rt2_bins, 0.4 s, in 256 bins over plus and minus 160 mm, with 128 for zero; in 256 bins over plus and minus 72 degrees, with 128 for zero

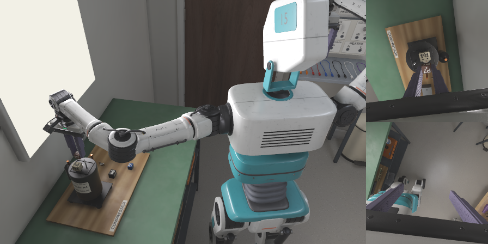R 305 -214 535, 0 0 -100, 0 -100 0, 128. L 133 740 248, 0 0 -100, 38 92 0, 25. Base. Camera -724 406 1090, 76 -8 -64, -10 -99 0

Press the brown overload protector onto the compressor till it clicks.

0 128 128 128 128 128 128 0 127 128 128 128 128 133 226 128 128 128
